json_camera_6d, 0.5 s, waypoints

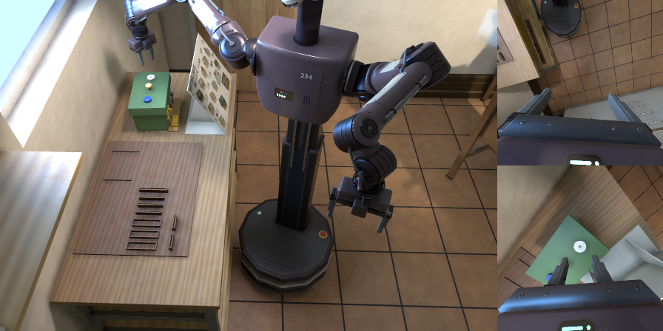R -453 -471 1854, 1 63 77, 68 -57 46, 45. L 258 130 1006, 1 63 77, 93 29 -24, 110. Base. Camera 2266, -1 -63 -77
{"right": {"position": [-0.453, -0.471, 1.854], "rotation": [-0.732, -0.523, 0.437, 0.681, -0.571, 0.458], "gripper": 0.045}, "left": {"position": [0.258, 0.130, 1.006], "rotation": [0.378, -0.719, 0.583, 0.926, 0.289, -0.244], "gripper": 0.110}, "base": [0.000, 0.000, 0.000]}

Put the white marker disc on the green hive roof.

{"done": true}
